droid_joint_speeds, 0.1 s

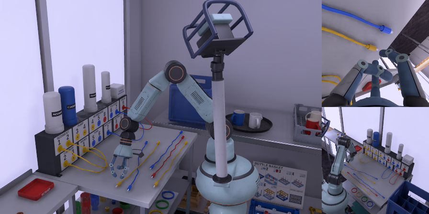R joints -27 27 113 49 30 -107, 387 323 53, -1 47 -88, -1 88 47, 28, tips 0 28 102, 17 9 147, -16 10 146. Torso joints 286. Base. Camera -283 1545 889, 33 -88 -33, -93 -36 2

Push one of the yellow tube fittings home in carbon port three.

[0.00, 0.13, 0.10, 0.45, -0.24, -0.29, 0.80, 0.000, 0.000, 0.000, 0.000, 0.000, 0.000, 0.000, 0.000, 0.000, 0.000, 0.000, 0.000, 0.00]
